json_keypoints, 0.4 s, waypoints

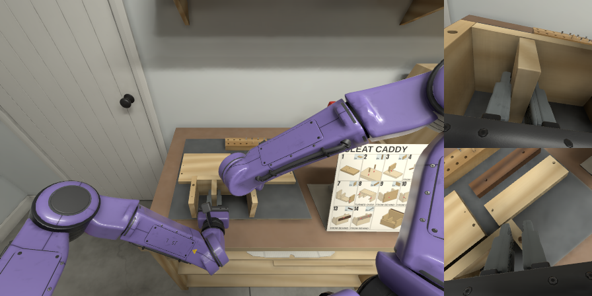R 451 -219 152, 46 -46 -76, -71 -71 0, 16. L 479 -90 55, 94 -26 -21, -26 -97 0, 22. Base. Head -15 43. Camera 130 -22 616, 70 -20 -68, -27 -96 0
{"right": {"points": [395.7, -164.6, 243.3, 463.8, -206.4, 152.0, 438.2, -232.1, 151.8]}, "left": {"points": [365.2, -59.9, 79.9, 473.1, -110.5, 54.9, 483.9, -70.4, 54.9]}, "base": [0.0, 0.0, 0.000], "head": [-0.270, 0.750]}

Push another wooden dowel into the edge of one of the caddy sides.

{"right": {"points": [395.5, -164.5, 242.1, 457.9, -212.1, 150.7, 443.7, -226.4, 150.7]}, "left": {"points": [365.2, -59.6, 80.4, 475.7, -100.3, 55.3, 481.0, -81.0, 55.2]}}
